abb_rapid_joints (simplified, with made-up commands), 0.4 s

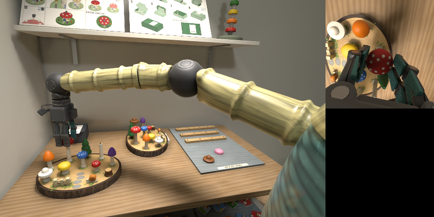R joints 105 -14 68 47 -62 -82 -11, 847 318 137, 0 0 -100, 92 -38 0, 52. Torso joints 598. Base. Camera 99 239 480, 86 -42 -29, -42 -90 4
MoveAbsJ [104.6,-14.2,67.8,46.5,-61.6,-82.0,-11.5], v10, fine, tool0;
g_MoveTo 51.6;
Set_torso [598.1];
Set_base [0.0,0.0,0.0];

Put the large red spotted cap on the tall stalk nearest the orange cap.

MoveAbsJ [104.0,-14.3,67.2,46.8,-61.7,-81.1,-11.3], v10, fine, tool0;
g_MoveTo 41.9;
Set_base [-0.1,0.0,0.0];
